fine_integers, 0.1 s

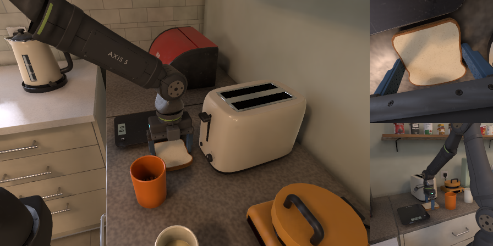R 464 106 16, 0 0 -100, 100 0 0, 98. Camera 368 -362 471, 23 77 -59, 96 -28 1
46438,10585,1580,-22216,-22211,25,9808

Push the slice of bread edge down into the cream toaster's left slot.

46434,10576,1591,-22218,-22210,22,8900
